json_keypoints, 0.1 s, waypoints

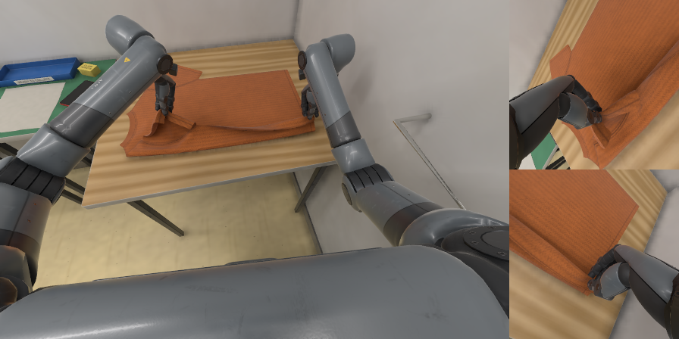R 607 -252 60, -46 -5 -89, 88 8 -46, 0, tips 18 43 121, 25 59 125, 6 60 125, -13 53 121. L 625 221 117, -34 22 -91, -91 17 38, 0, tips 16 -37 124, 24 -52 125, 6 -52 124, -13 -48 121. Base. Camera 117 -7 564, 50 -5 -86, -10 -99 0
{"right": {"points": [662.4, -245.9, 166.3, 598.3, -252.7, 64.6, 616.0, -251.1, 55.3], "thumb": [17.8, 43.1, 120.9], "index": [24.6, 59.2, 124.7], "middle": [5.6, 59.5, 124.6], "ring": [-13.1, 52.8, 121.2]}, "left": {"points": [665.8, 194.6, 226.8, 615.8, 223.0, 121.0, 634.0, 219.7, 113.4], "thumb": [16.3, -37.3, 124.4], "index": [23.9, -51.9, 125.4], "middle": [5.6, -51.6, 124.4], "ring": [-12.6, -47.9, 121.4]}, "base": [0.0, 0.0, 0.000]}

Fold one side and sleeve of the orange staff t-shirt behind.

{"right": {"points": [685.5, -245.1, 149.5, 612.9, -252.0, 53.6, 629.7, -250.4, 42.9], "thumb": [20.9, 65.8, 109.2], "index": [22.6, 40.2, 116.5], "middle": [5.6, 49.3, 119.9], "ring": [-13.2, 53.4, 121.2]}, "left": {"points": [711.6, 197.1, 183.8, 655.5, 226.4, 81.3, 673.2, 220.2, 72.0], "thumb": [21.4, -74.1, 106.6], "index": [21.7, -29.3, 114.8], "middle": [5.6, -41.7, 119.1], "ring": [-12.7, -48.2, 121.3]}, "base": [0.1, 0.0, 0.001]}
